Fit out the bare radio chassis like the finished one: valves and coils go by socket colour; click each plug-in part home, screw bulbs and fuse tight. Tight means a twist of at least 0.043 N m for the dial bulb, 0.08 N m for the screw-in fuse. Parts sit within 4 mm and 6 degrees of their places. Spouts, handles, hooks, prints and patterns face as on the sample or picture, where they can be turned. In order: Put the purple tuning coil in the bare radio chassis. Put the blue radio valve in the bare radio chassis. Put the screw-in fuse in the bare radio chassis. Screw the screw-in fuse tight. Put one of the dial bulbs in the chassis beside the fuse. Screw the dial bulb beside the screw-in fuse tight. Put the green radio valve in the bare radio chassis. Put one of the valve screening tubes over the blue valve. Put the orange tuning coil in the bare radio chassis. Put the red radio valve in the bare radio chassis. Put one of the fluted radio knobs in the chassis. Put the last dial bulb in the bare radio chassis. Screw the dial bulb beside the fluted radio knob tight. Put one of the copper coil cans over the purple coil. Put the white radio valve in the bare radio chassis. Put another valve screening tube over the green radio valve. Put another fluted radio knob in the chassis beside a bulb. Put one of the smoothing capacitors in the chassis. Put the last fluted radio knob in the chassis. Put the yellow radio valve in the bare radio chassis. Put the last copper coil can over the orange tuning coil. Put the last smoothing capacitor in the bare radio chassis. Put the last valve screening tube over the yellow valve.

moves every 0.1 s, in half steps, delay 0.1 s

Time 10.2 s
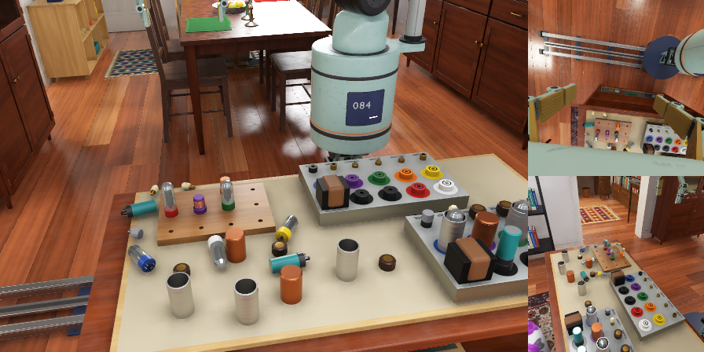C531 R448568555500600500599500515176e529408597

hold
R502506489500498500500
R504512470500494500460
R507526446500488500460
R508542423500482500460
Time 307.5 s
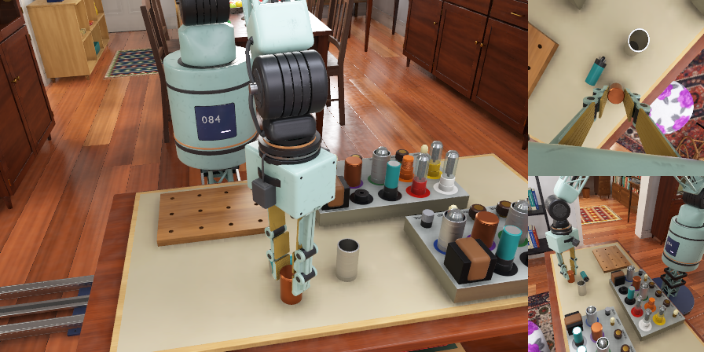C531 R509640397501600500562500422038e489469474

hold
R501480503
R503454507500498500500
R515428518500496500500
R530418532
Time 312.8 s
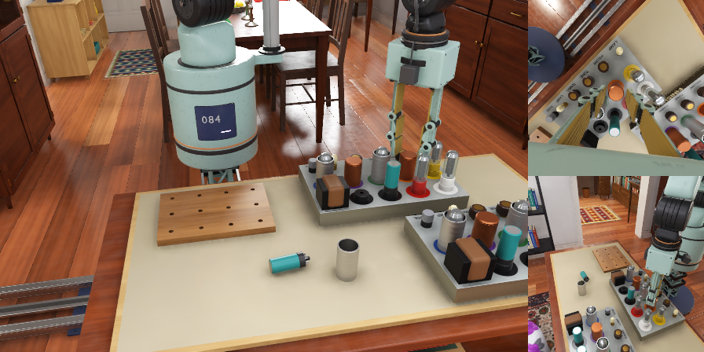C531 R582623480502600501574499433049e534442526

R476410481513512482500
R459424464514512480500
R439456445515512479500
R426488437515512479500
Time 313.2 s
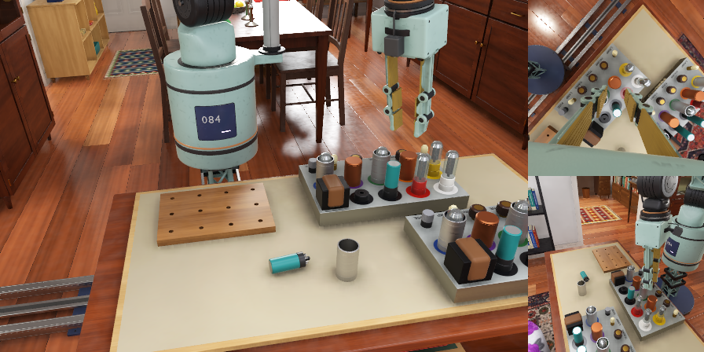C531 R575605475516598508568495427045e517431528

R422514432515514479500
R422526432514514480500
R422532432514512480500
R422532432511512481500
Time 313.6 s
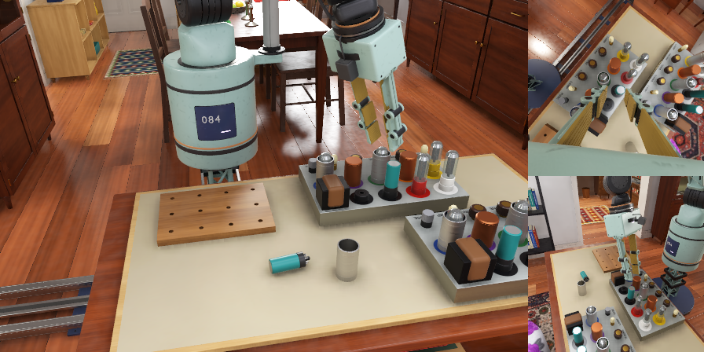C531 R559608460532593516559493420045e502434514

R422532435511514481500
R424530436511514481500
R423532433511514481500
R423532433511514481500
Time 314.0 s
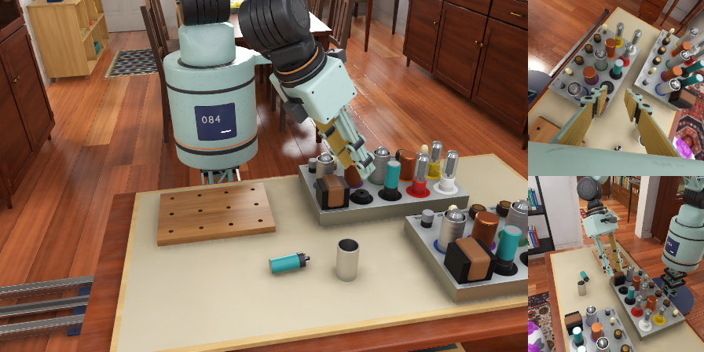C531 R542615446547585521550493414045e486444496

R424532436511514481500
R424532436511514481500
R424530436510514480500
R425532434510514480500
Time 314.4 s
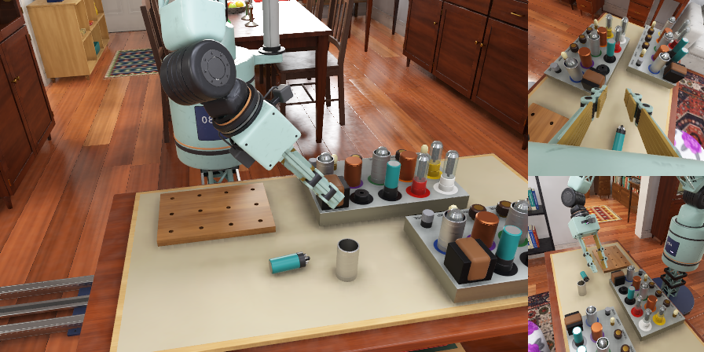C531 R525621431561575524541496409045e469458479

R425532434511514481500
R427532438511514481500
R443538452509514482500
R460544465505512487500
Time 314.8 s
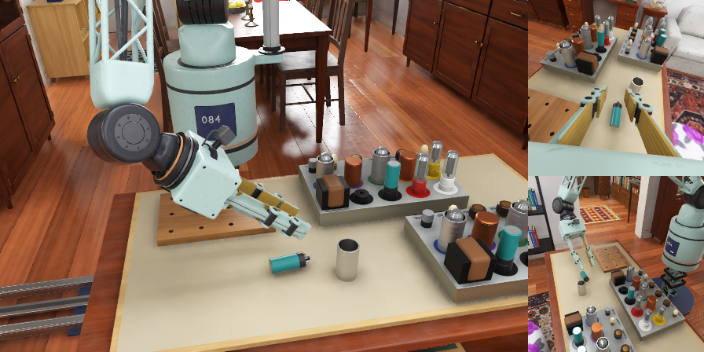C531 R509628417574563524531499405045e451475466

R482540483502508492500
R496528495502504497500
R502516501500502500500
hold
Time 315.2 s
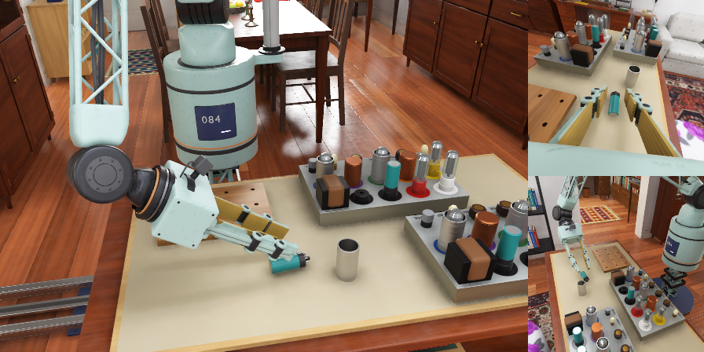C531 R505636414578558523528501404045e444487459

hold
hold
hold
R500510500
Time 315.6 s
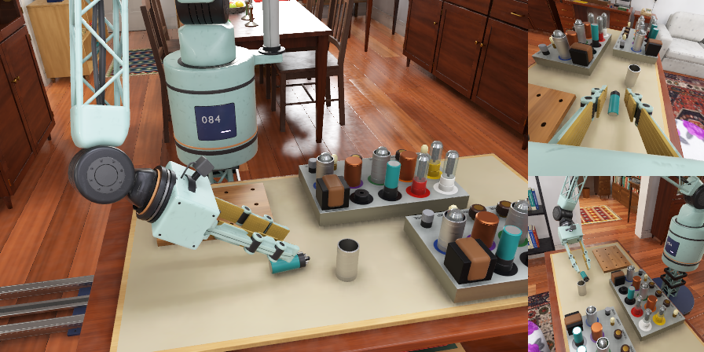C531 R505636414578558522527500404045e444487459

R500522500
R500528500
R500526500
R500526500
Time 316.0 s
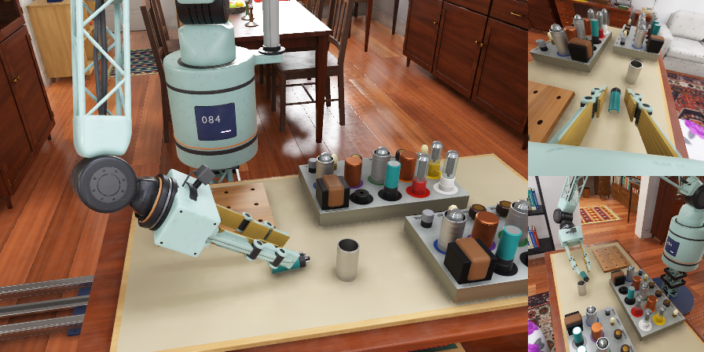C531 R505641414578558522527500404045e444490458

R500526500
R500522500
R500518500499500502500
hold
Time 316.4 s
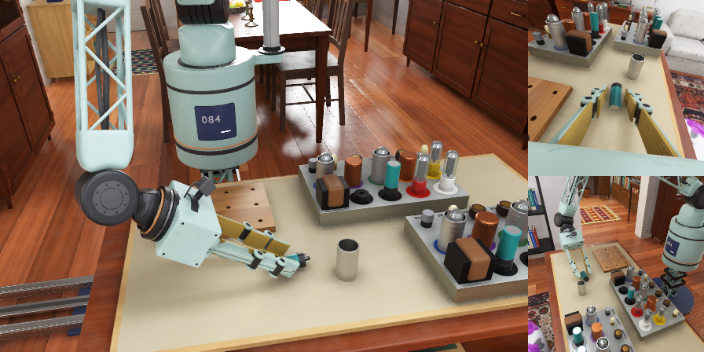C531 R505646414578558522527500404045e444495456

R502504501
R500500500500500500473
hold
hold
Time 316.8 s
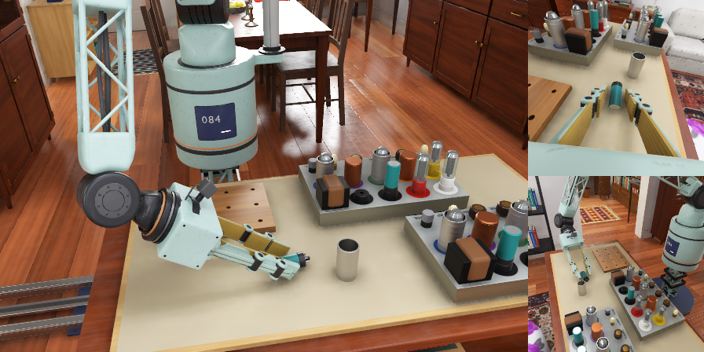C531 R505647414578559522527500404045e444495455

hold
hold
hold
hold
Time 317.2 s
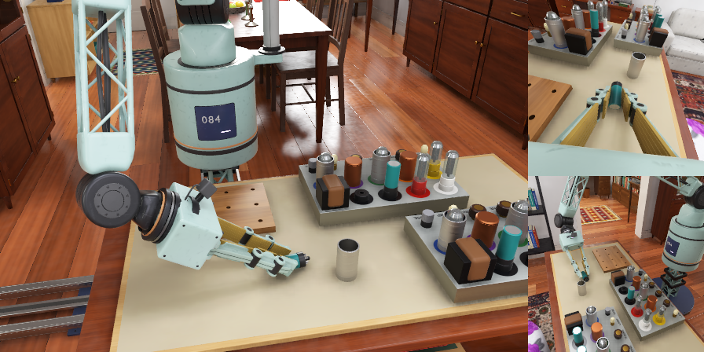C531 R505647414578559522527500404027e444495455

hold
R502484501499500506500
R502464504496502514500
R507446509495502525500
R513436513494500534500
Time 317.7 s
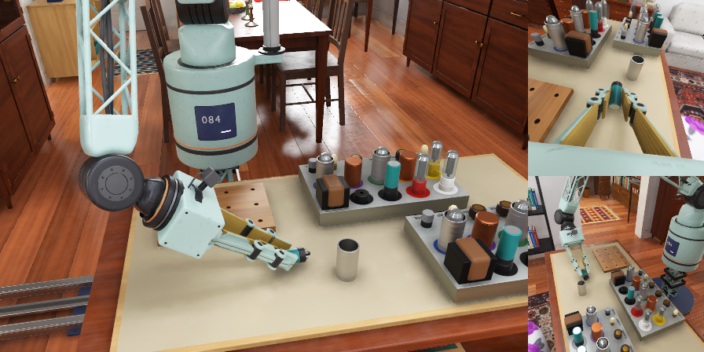C531 R505642414574564520526500403027e445490458

R524436522494500538500
R535440528493500540500
R542448535493500540500
R545454541494500541500
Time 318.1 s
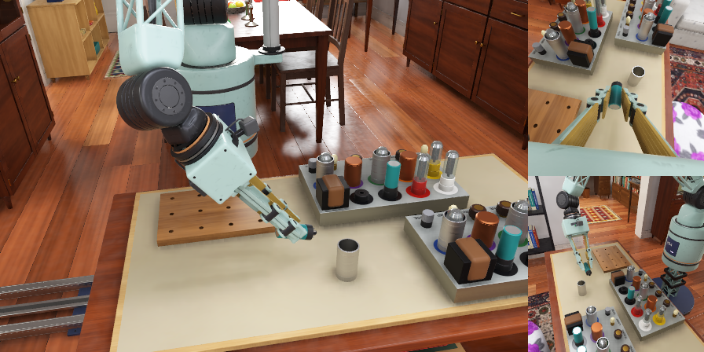C531 R511629419555582514524501403027e459465473

R549462543494500541500
R552466545494500538500
R554472546494502538500
R553474548494502538500
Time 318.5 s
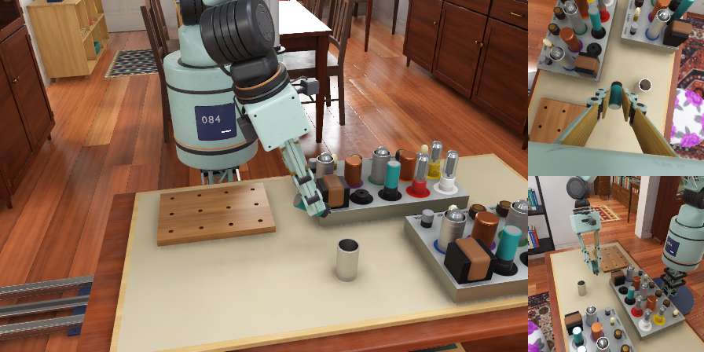C531 R521621429530595509522502403027e478448490

R555476544494500538500
R552476545494500538500
R554478546494502538500
R554476546494502538500
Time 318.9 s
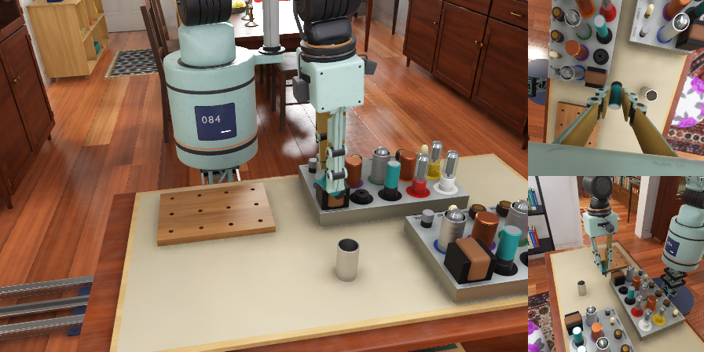C531 R533615439504600503520502402027e497440504

R554476546494502538500
R555480549494502538500
R555486549493502540500
R556496547493502540500
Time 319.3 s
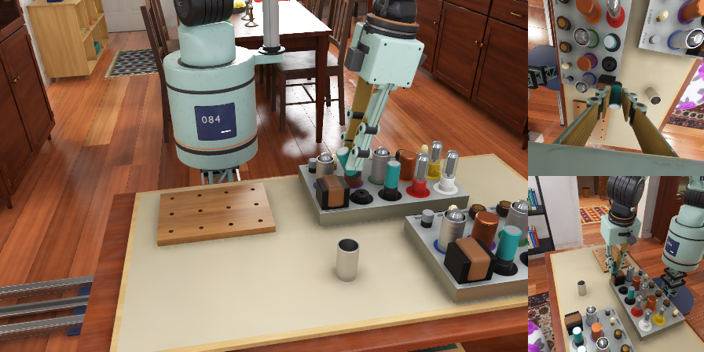C531 R544610450477597497518502402027e516439515

R552514542493502540500
R543536537494502538500
R530548525494502534500
R515550514494502526500
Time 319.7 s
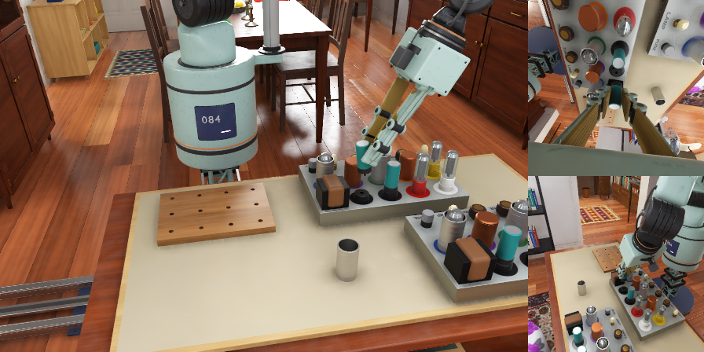C531 R555615458451587493516501401027e538450519

R504544505495502516500
R499532502499500506500
R500516500
R500504500
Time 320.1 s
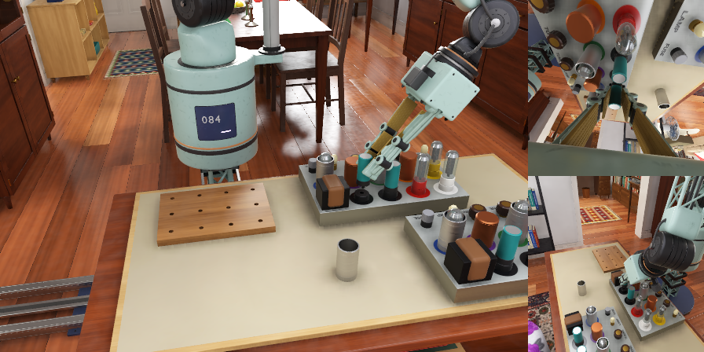C531 R556623460441580491515500401027e551462517

hold
R500500500500500500500
hold
hold
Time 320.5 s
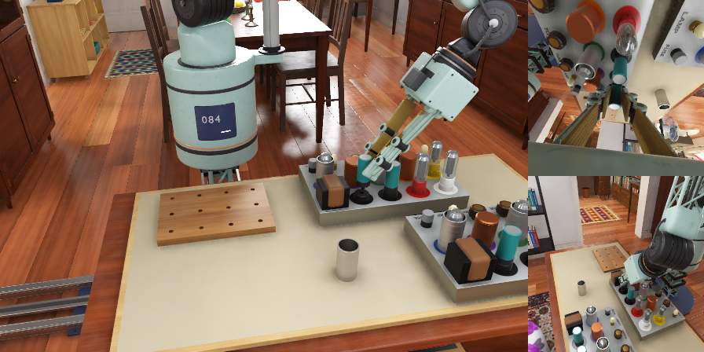C531 R556623460442581491515500401027e550462517

hold
R498506499
R497514498502500501500
R498518499
R500514500
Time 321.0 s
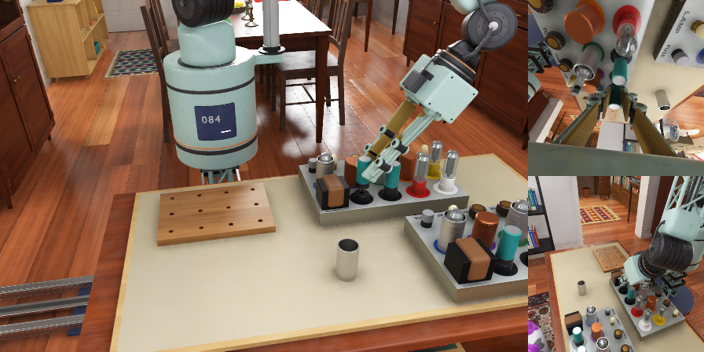C531 R555625459441580491515501401027e551464516

R499508502
hold
hold
R498512499
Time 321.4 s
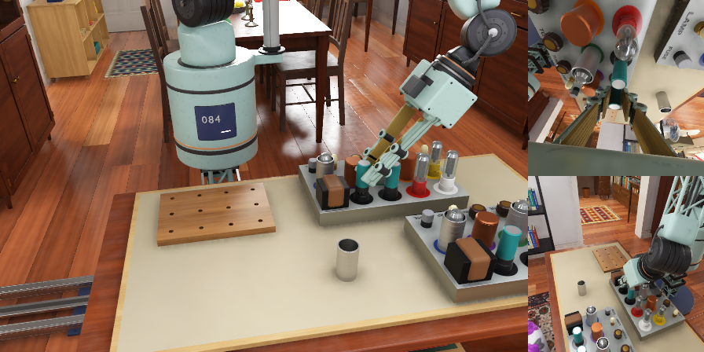C531 R555626459441580491515500401027e552465515

R498524499
R497530501
R497530501
R496524500
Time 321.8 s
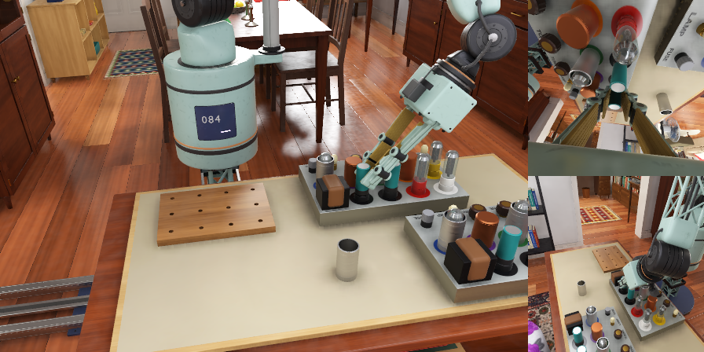C531 R555629459440580492515501401027e553467514

hold
hold
R497510501
R498500499
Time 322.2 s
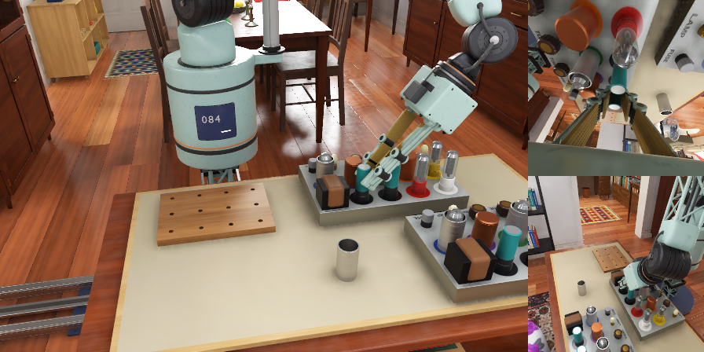C531 R555629459440579491515501401027e554468514

R500496500
hold
hold
R500498500500500500513
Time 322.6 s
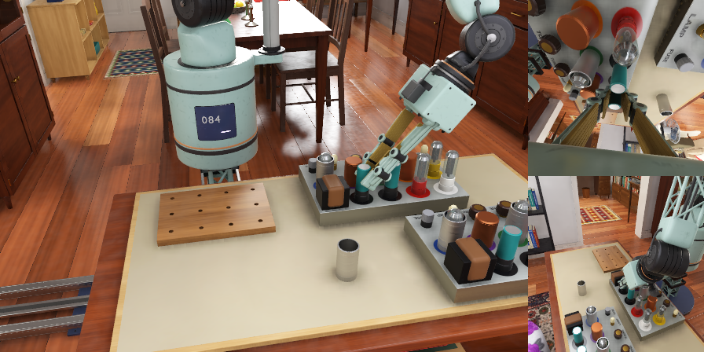C531 R555629459441581492515501401027e552466514

hold
hold
R500498500
hold
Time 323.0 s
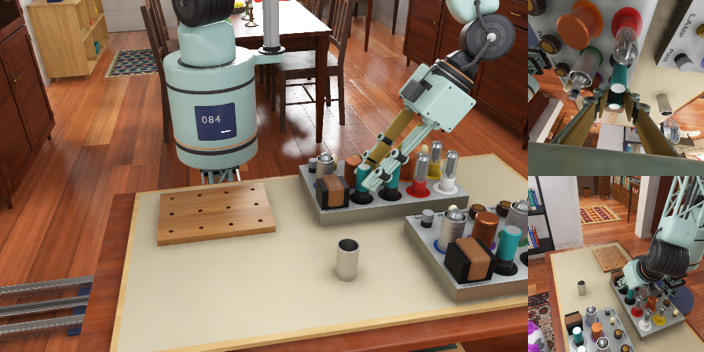C531 R555629459442581492515501401040e552466514

hold
R500488500
R500468500
R499446497501498498500
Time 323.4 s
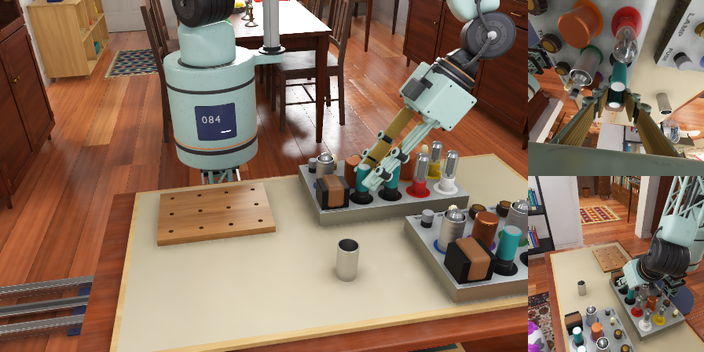C531 R555627459441581492515501401040e552466515

R497430493503494495500
R489436472505488487516
R477468444510484480500
R469498423512480477500
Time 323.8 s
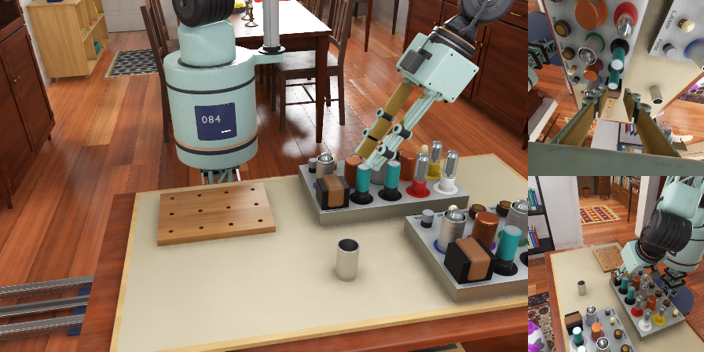C531 R554613455448585490522502403040e544455519

R466512417511480474500
R467512419509480473500
R468516418509478473500
R468516418509478473500
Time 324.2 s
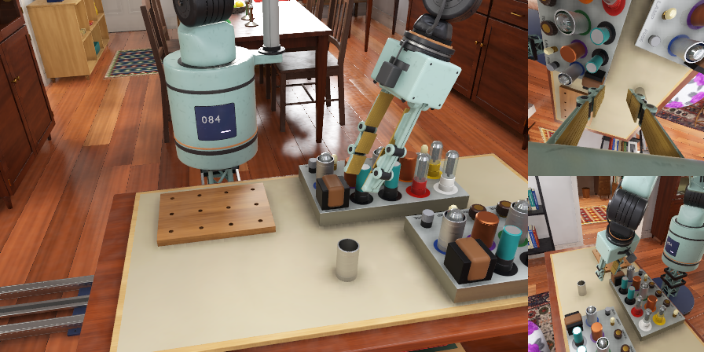C531 R547616437466594492537506407056e528450510

R466514417509478473500
R468514418507478472500
R468514421507478472500
R472520430505480475500
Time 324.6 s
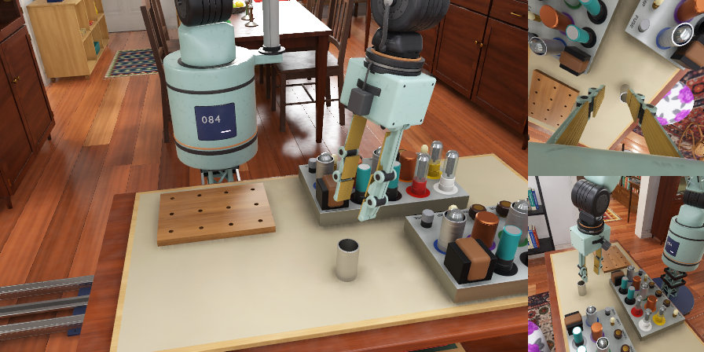C531 R540619419486599496553505415056e514452498

R480532448505484480500
R490536471502490485500
R497534486501494491500
R499522497
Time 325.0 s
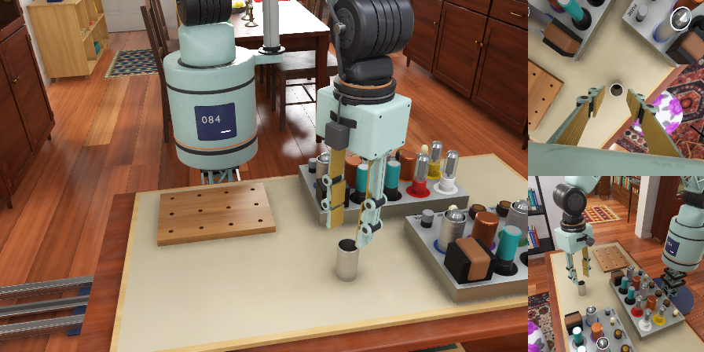C531 R536625410499600500562501422056e504458488

R500508500
hold
R500500500498500499500
hold
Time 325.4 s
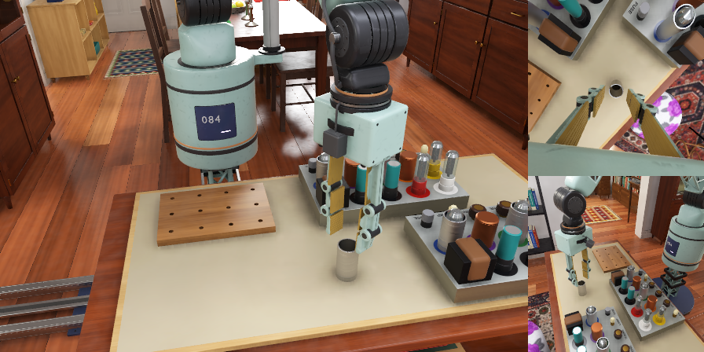C531 R536627410500600500563500422056e504459487

R500500500
hold
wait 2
R500514500
R500528500
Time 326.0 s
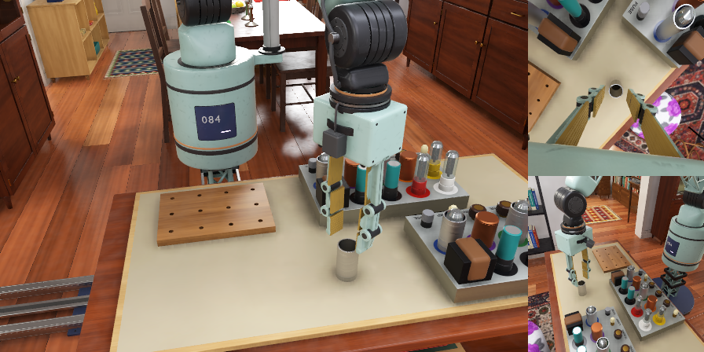C531 R536627409500600500563500422056e504459487

R502536501
R502534501
R500528500
R500520500
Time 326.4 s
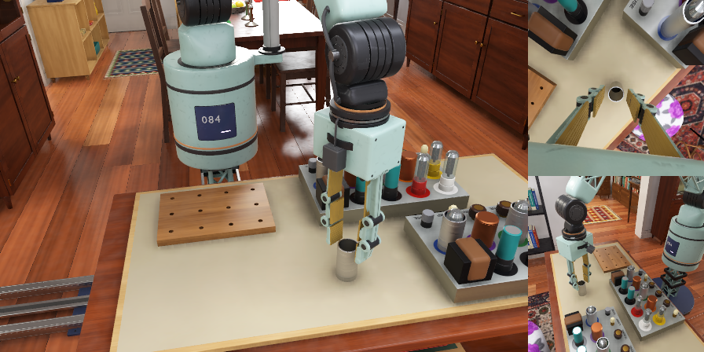C531 R536634410500600500563500422056e505463484

R499510502
hold
R500500500
R500500500501500498473
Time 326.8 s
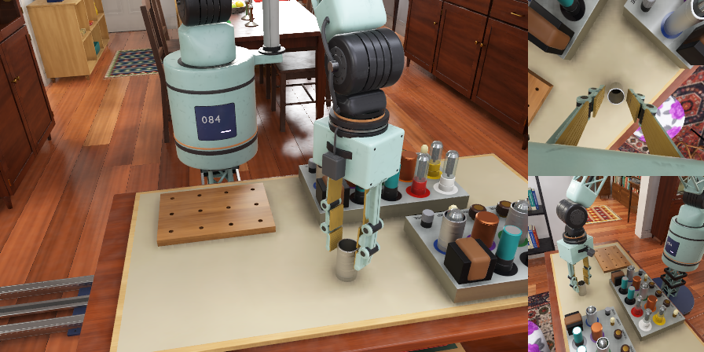C531 R536637410500600500563500422056e505464483

hold
hold
hold
hold
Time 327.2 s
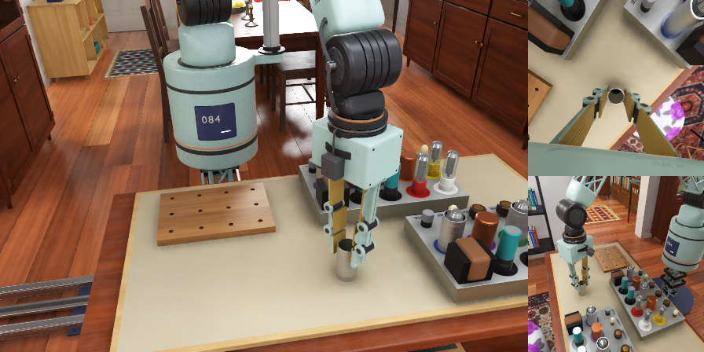C531 R536637410501600500563500422038e505465483

hold
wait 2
R502478501
R504452505
R513428517500498500500
